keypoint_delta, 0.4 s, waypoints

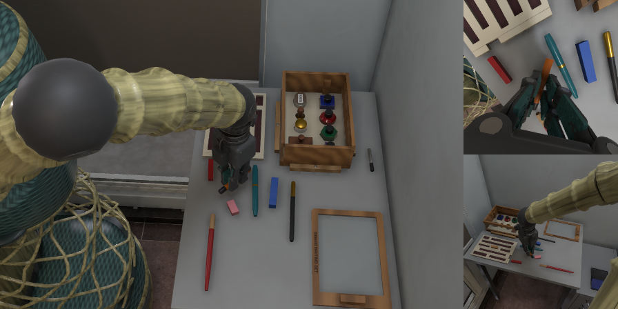R -7 1022 743, 0 100 -1, 69 0 -73, 11. Camera 1074, -1 78 62, 100 1 0

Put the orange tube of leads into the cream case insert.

R464499606497500486505500515
